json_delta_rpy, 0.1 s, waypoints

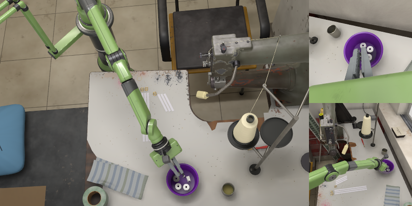R 721 -253 76, 75 -15 -64, -20 -98 0, 7. Camera 921 -418 1406, -33 22 -92, 73 68 -10

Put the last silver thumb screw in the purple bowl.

{"arm": {"position": {"x": 0.0, "y": 1.5, "z": -2.0}, "rotation": {"roll": 0.0, "pitch": 0.1, "yaw": 0.1}, "grip": 0.00}}
